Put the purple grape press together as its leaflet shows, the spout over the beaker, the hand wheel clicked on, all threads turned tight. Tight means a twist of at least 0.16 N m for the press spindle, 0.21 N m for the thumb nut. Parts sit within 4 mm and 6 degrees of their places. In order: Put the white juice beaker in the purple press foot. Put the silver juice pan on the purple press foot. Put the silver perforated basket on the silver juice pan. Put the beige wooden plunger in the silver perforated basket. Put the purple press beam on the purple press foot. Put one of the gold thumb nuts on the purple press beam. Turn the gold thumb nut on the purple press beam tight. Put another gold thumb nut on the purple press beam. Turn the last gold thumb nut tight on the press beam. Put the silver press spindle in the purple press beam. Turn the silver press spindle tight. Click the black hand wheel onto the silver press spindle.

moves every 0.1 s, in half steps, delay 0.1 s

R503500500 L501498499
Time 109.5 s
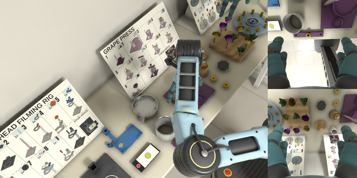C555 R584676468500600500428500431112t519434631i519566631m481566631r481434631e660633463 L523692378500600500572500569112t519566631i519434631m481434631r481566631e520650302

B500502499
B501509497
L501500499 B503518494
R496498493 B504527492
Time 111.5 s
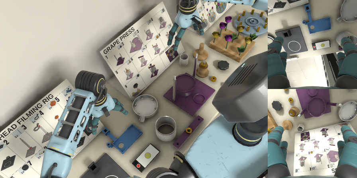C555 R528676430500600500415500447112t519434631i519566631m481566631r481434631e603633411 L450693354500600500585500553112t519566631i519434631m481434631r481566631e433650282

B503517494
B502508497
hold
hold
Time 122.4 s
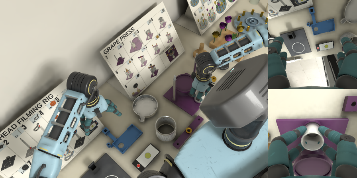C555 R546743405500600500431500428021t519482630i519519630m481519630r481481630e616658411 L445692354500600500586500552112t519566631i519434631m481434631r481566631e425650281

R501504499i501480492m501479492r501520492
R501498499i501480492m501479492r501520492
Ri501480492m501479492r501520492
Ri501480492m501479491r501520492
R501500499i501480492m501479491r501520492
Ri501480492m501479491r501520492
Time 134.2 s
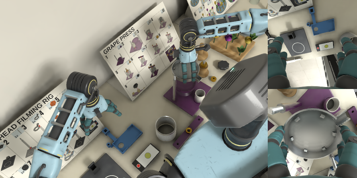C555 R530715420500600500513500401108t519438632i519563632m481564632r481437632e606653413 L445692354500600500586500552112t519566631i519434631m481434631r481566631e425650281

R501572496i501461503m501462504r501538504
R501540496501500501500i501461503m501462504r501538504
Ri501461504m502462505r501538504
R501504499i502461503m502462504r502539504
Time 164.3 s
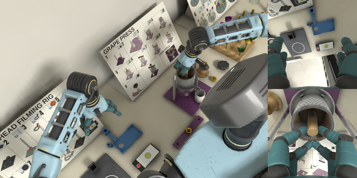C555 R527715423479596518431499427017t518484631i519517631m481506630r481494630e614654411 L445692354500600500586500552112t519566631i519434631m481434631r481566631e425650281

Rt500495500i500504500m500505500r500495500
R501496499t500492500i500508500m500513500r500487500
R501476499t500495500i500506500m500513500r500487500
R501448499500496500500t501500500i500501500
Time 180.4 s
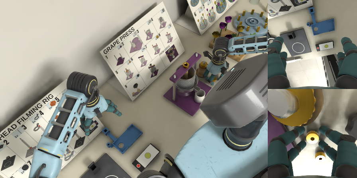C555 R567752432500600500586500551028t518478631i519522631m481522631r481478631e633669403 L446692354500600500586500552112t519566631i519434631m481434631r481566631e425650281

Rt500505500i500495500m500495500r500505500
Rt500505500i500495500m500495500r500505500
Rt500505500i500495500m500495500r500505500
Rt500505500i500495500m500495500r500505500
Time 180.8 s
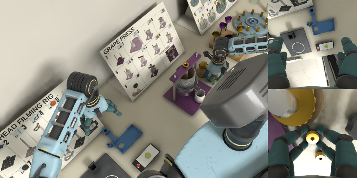C555 R567752432499600500586500551016t518484631i519516631m481516631r481484631e633669403 L446692354500600500586500552112t519566631i519434631m481434631r481566631e425650281

Rt500505500i500495500m500495500r500505500
Rt500505500i500495500m500495500r500505500
Rt500505500i500495500m500495500r500505500
Rt500506500i500495500m500495500r500505500
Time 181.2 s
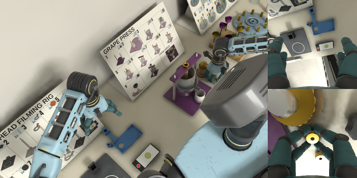C555 R567752432499600500586500551004t518490631i519510631m481510631r481490631e633669403 L446692354500600500586500552112t519566631i519434631m481434631r481566631e425650281

Ri500495500m500495500r500505500
Rt500506497i500490496m500491496r500509496
Rt500512494i500481491m500482491r500518491
Rt500516491i500476486m500477487r500522487
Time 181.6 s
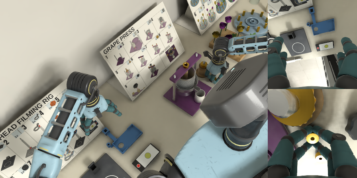C555 R567752432500600500586500551000t519494632i519507632m481507632r481493631e633669403 L446692354500600500586500552112t519566631i519434631m481434631r481566631e425650281

R501494499500498500500t500512494i500481489m500481490r500518490
R501474499500492500500t499508496i500485492m500487493r500513493
R500450500500484500500
R499416499500466500500
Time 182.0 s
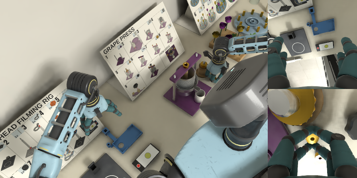C555 R567751432500600500585500552000t520498629i519504631m481502630r481497630e633669402 L446692354500600500586500552112t519566631i519434631m481434631r481566631e425650281

R497392497500448500500t499509495i500483490m500485491r500516491
R496376499500436500500t499511494i500481488m500483490r500518490e510468493 Le500500503
R493370499499430499500t499512494i500479487m500481489r500520489
R486368500499430499500
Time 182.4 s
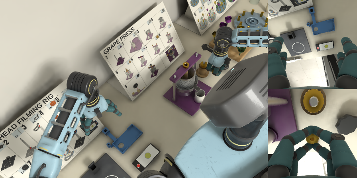C555 R567735432499600501570500572000t520498629i519504631m481503630r481497630e636665401 L446692354500600500586500552112t519566631i519434631m481434631r481566631e425650281

R480368498499428499500
R472370498499428499500t499509496i500482490m500485491r500516491
R462374500499428499500t499507496i500483491m500486492r500514492
R441386502501428499500t499506497i500484492m500488493r500513493
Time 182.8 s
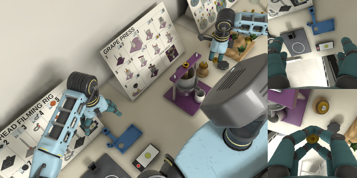C555 R564713432499600500535500594000t520499629i519505631m481503630r481497631e634660401 L446692354500600500586500552112t519566631i519434631m481434631r481566631e425650281

R424404502501430499500t499512493i500477486m500480488r500520487e423452538
R407432503500432500500t499510495i500481489m500484491r500517490e415458538
R404462503500438500500
R428496501500454500500t498511494i500477486m500481488r500521488
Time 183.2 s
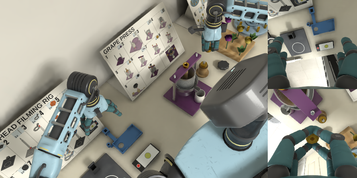C555 R552696433500600500495500600000t520499629i519505631m481502630r481496630e624653407 L446692354500600500586500552112t519566631i519434631m481434631r481566631e425650281

R460522498500470500500t498508496i500480489m500484491r500517491
R486524498i500481489
R497514497501494501500t499507497i500483491m500487493r500514492
R501504499501498501500t499509495i500481489m500485491r500517490
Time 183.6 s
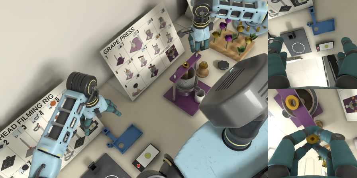C555 R543698433500600500473501596000t520499629i519505632m481502630r481496631e615652410 L445693354500600500586500552112t519566631i519434631m481434631r481566631e425650281

Rt499508496i500483491m500487493r500515492
hold
hold
R501500499
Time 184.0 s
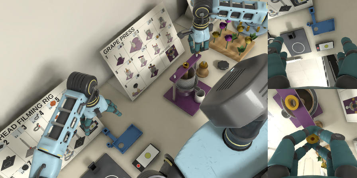C555 R543698433500600500473500596000t520499629i519505632m481502630r481496631e615652410 L445692354500600500586500552112t519566631i519434631m481434631r481566631e425650281

R500504497
R500506497t499503498i500488494m500492496r500509495
R500510497t499507496i500483490m500487492r500515492
R503512497t499504498i500487494m500491495r500510495
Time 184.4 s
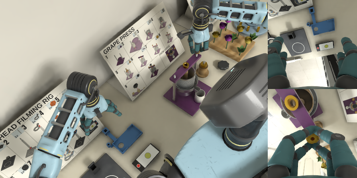C555 R543699433500600500473500596000t520499629i519505632m481502630r481496631e615653410 L445692354500600500586500552112t519566631i519434631m481434631r481566631e425650281

R503514497t499508496i500484491m500487492r500515492
R503512497i500482490m500486492r500516491
R501512499i500483491m500486493r500515492
Rm500487493
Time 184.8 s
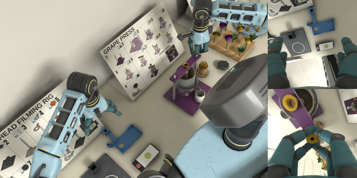C555 R543701433500600500473500596000t520499629i519505631m481502630r481496630e616653410 L445692354500600500586500552112t519566631i519434631m481434631r481566631e425650281

R500506497t499507497
R500504497t499505498i500485493m500489495r500513494
R500504497t499507496i500483490m500487493r500515492
R499504499t499509496i500481490m500485492r500517491
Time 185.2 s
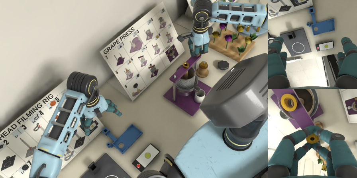C555 R543703433500600500473500596000t520499630i519505632m481502630r481496631e616654410 L446692354500600500586500552112t519566631i519434631m481434631r481566631e425650281

R500498497t499510495i500479488m500483490r500519489
Rt499507497i500483491m500487493r500515492
Rt499505498i500487493m500491495r500511494
hold
Rt499510495i500479488m500483490r500519489
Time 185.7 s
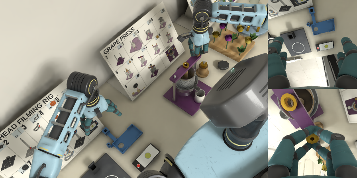C555 R543703433500600500473500596000t520499630i519505631m481502630r481496630e616654410 L446692354500600500586500552112t519566631i519434631m481434631r481566631e425650281

Rt499510494
R499498499500518500500t499511494m500482490
R499500499501564501500t499504498i500487494m500491496r500511495
R499500499501608501500t499509495i500480489m500484491r500517490
R499500499500638500500m500485491
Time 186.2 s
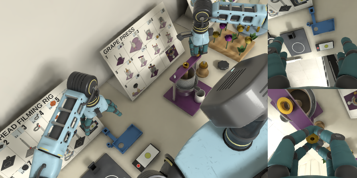C555 R543703433500600500492500600000t520499630i519505632m481502630r481496631e616654410 L446692354500600500586500552112t519566631i519434631m481434631r481566631e425650281

R499500499500648500500t499504498i500489494m500492496r500509495e494492500
R499500499500652500500t499505498i500486493m500490495r500511495
R499500499500652500500t499506497i500485492m500489494r500512494
R499500499500654500500i500486493
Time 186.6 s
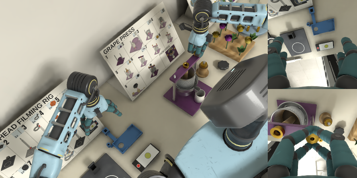C555 R543703433500600500569500572000t520498630i519505631m481502630r481497630e616653410 L446692354500600500586500552112t519566631i519434631m481434631r481566631e425650281

R499500499500654500500t499505498i500488494m500491495r500509495e494490500
R499500499500654500500t499506497i500486493m500489494r500511494
R499502499500654500500
R499502499500654500500
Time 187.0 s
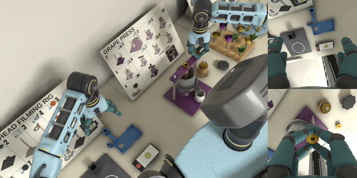C555 R543703433500600500600500493000t520499629i519505632m481503630r481498630e616652410 L446692354500600500586500552112t519566631i519434631m481434631r481566631e425650281

R500502497500654500500t499506497i500485492m500487494r500512494e494492500
R500502497499652499500t499507497i500484491m500486493
R500502497500652500500
R500502497500652500500t499506498i500485493m500488494r500511494
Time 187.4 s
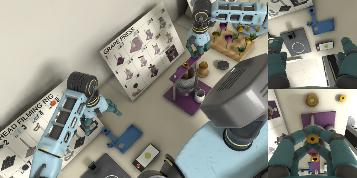C555 R543703433500600500558500418000t520499629i519505631m481503630r481497630e615651410 L446692354500600500586500552112t519566631i519434631m481434631r481566631e425650281

R500502497500654500500i500487494m500489495r500510495e499490499
R500502497500654500500t498504498i500489495m500491496r500509496
R499502499500654500500t498503499i500491496m500494497r500507497
R499504499499654501500i500492496r500506497
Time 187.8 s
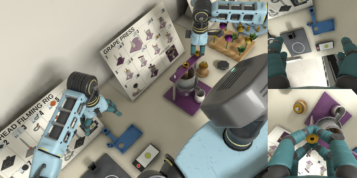C555 R543703433500600500474500404000t520498630i519504631m481502630r481496631e616650410 L446692354500600500586500552112t519566631i519434631m481434631r481566631e425650281

R499504499499654501500t499504498i500491496r500507496
R500504497500652500500t499504498i500492496r500507497e497488497
R500504497500634500500t499506497i500490495m500493497r500509496
R500502497500590500500t499507496i500488494m500490495r500511494
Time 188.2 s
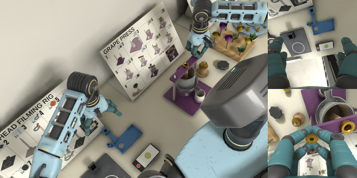C555 R543703433500600500409500459000t520496631i519504631m481502630r481496631e616649409 L446692354500600500586500552112t519566631i519434631m481434631r481566631e425650281

Rt499508496r500512494
Rt499509496i500487493m500489494r500513493
Rt499510495i500485491m500487493r500515492
Ri500485492
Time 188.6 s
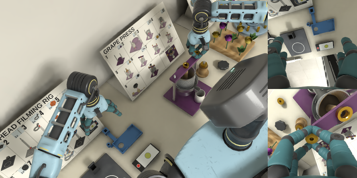C555 R543703433499600500401499486000t520496630i519504631m481502630r481496630e616648409 L446692354500600500586500552112t519566631i519434631m481434631r481566631e425650281

R500498497
Ri500484491r500516492
hold
Ri500485492r500515492
Rt499509496
hold
Ri500486492m500488493r500514492
Rt499507496i500488493m500490494r500512493
Rm500491494
Rt499507495i500487492m500489493r500513492
Ri500488492m500490493r500512492
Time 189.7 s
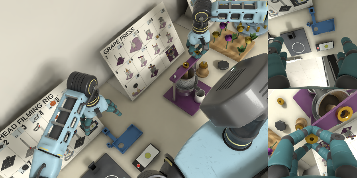C555 R543703433499600500401499486000t520496630i519503630m481502629r481496630e616648409 L446692354500600500586500552112t519566631i519434631m481434631r481566631e425650281

Rt499506496
Rt499505496i500489493m500492494r500511493
Rt499504497i500491494m500493495r500509494
R500498497t499496500i500500498m500502499r500501498
R501500496t499486502i500514501m500515502r500488501
Rt499480503i500521503m500522504r500480503
R503500497500486500500t500483502i500520503m500521503r500480503
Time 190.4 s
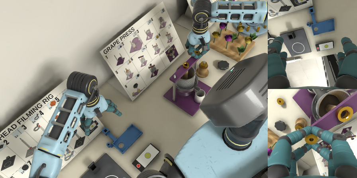C555 R542703433499600500401499486000t519491629i519506628m481505628r481493628e616648409 L446692354500600500586500552112t519566631i519434631m481434631r481566631e425650281

R501500499500444500500t500493501i500510502m500511502r500488502
R501500499500400500500t500500501i500502500m500502500r500498500
R501500499500370500500t500503500i500498500m500498500r500502500
R501500499500358500500t500503500i500497500m500497500r500504500
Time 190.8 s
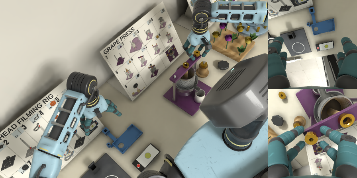C555 R542703433499600500408499461030t519477631i519523631m481523631r481476631e616648409 L445692354500600500586500552112t519566631i519434631m481434631r481566631e425650281

R501498499500354500500t500503500m500497500e494504503
R501498499500352500500i500498500r500503500
R501498499500352500500t500502500i500498500m500498500
R501500499500352500500m500498500r500502500
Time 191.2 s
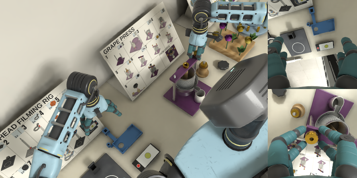C555 R542703433500600499467499406023t519480631i519520631m481520631r481480631e616650410 L445692354500600500586500552112t519566631i519434631m481434631r481566631e425650281

R501500499500352500500
R501498499501352501500t500501500i500499500e499504501
R501500499501352501500m500499500r500501500
R501498499501352501500i500499500
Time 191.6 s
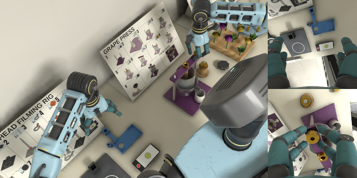C555 R542703433501600499550499413021t519482631i519519631m481519631r481481631e615651410 L445692354500600500586500552112t519566631i519434631m481434631r481566631e425650281

R501500499500352500500t500501500i500499500m500499500r500501500
R501498499500352500500r500501500e500500500
R501500499500352500500
R501498499500352500500
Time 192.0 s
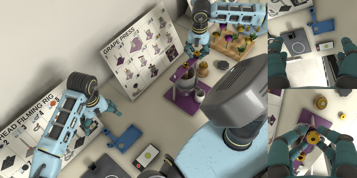C555 R542704433501600500598499481019t519483631i519518631m481518631r481482631e615652410 L445692354500600500586500552112t519566631i519434631m481434631r481566631e425650281

R503500497500352500500
R503500497500352500500
R501500499500352500500
R501498499500354500500e499506501
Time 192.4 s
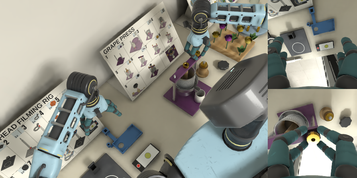C555 R543704433501600500578499562018t519483631i519517631m481517631r481483631e615653411 L445692354500600500586500552112t519566631i519434631m481434631r481566631e425650281

R501498499499354501500
R501498499499352501500
R501500499499352501500e500502500
R501500499500352500500
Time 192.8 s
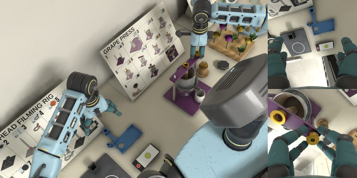C555 R543703433500600500504500600018t519483631i519517631m481517631r481483631e616654411 L445692354500600500586500552112t519566631i519434631m481434631r481566631e425650281

R501500499500352500500
R501498499500366500500
R501498499500410500500
R501498499500454500500
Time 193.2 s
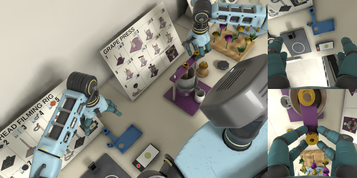C555 R543704433500600500428500570018t519483631i519517631m481517631r481483631e616655411 L445692354500600500586500552112t519566631i519434631m481434631r481566631e425650281

hold
R500500497
hold
hold
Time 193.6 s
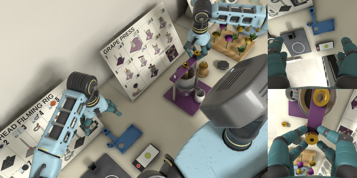C555 R543703433500600500416500554018t519483631i519517631m481517631r481483631e616656411 L445692354500600500586500552112t519566631i519434631m481434631r481566631e425650281

hold
R504498498t500505500i500495500m500496500r500505500
R504498498500498500500
R504498498t500505500i500495500m500496500r500505500
R503498500500500500500t500505500i500495500m500496500r500505500
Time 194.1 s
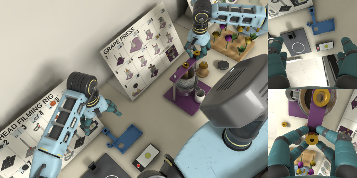C555 R543703433500600500416500554012t519487631i519514631m481515631r481486631e616656411 L445692354500600500586500552112t519566631i519434631m481434631r481566631e425650281

Rt500505500i500495500m500496500r500505500
R501498499500508500500t500505500i500495500m500496500r500505500
R501500499500546500500t500505500i500495500m500496500r500505500
R501500499500592500500i500495500m500496500r500505500e501492499
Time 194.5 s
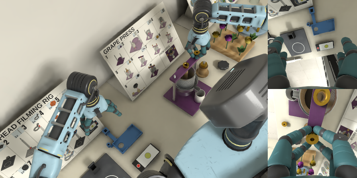C555 R543703433500600500416500554000t519492631i519509631m481511631r481491631e616656411 L445692354500600500586500552112t519566631i519434631m481434631r481566631e425650281

R501500499500626500500m500496501
R501498499500642500500m500496500
R501500499500646500500t500505498i500494497m500496498r500505498
R501500499500648500500t500509496i500488494m500490495r500511495
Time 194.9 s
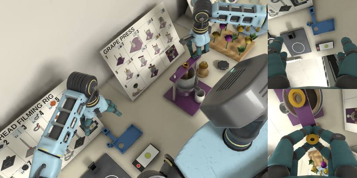C555 R543703433500600500463500593000t519493632i519507632m481508632r481494632e616655411 L445692354500600500586500552112t519566631i519434631m481434631r481566631e425650281

R501500499500648500500t500513494i500483491m500485492r500516491e499490499
R501498499500648500500t499513494i500483491m500485492r500516491
R501498499501648499500i500482491m500484492
R501498499501648499500
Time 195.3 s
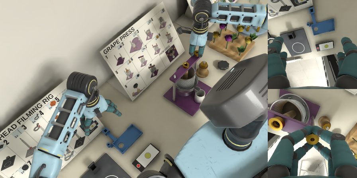C555 R543703433500600500546500589000t519495632i519506631m481507631r481496631e616654410 L445692354500600500586500552112t519566631i519434631m481434631r481566631e425650281

R501498499501648499500m500485492
R501498499501648501500e499490499
R503498497501648501500
R503498497500648500500
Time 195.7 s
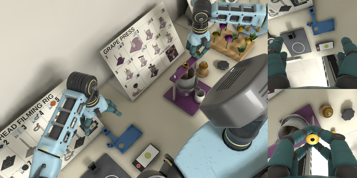C555 R543704433500600500597500524000t519495632i519506632m481507631r481496631e616653410 L445692354500600500586500552112t519566631i519434631m481434631r481566631e425650281

R503498497500648500500
R501498499500648500500
R501498499500648500500e496488499
R503498497500648500500
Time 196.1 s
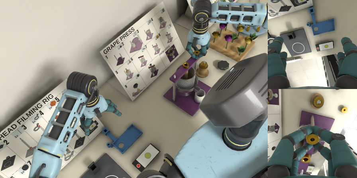C555 R543704433500600500575500434000t519495632i519506632m481507631r481496631e616652410 L445692354500600500586500552112t519566631i519434631m481434631r481566631e425650281

R503498497500648500500
R500498497500648500500
R501498499500648500500
R500498497500648500500
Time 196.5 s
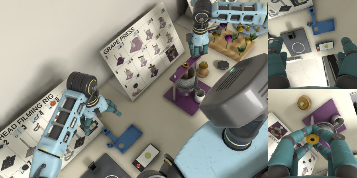C555 R543704433500600500509500400000t519495632i519506632m481507631r481496631e616650410 L445692354500600500586500552112t519566631i519434631m481434631r481566631e425650281

R500498497500648500500e496488499
R500498497500648500500
R501496499499648501500
R501496499499640501500
